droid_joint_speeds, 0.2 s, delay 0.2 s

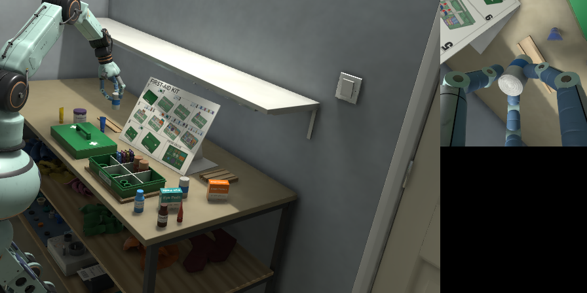R joints -38 43 73 -27 55 -59, 536 335 166, 27 -17 -95, -34 91 -25, 31, tips 0 -23 147, 21 11 147, -20 12 146. Torso joints 286. Base. Camera -406 -1406 779, 63 68 -38, 77 -63 14

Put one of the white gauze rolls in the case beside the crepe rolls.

[0.44, -0.43, 0.69, 0.40, -0.14, 0.87, 0.89, 0.000, 0.000, 0.000, 0.000, 0.000, 0.000, 0.000, 0.000, 0.000, 0.000, 0.000, 0.000, 0.00]
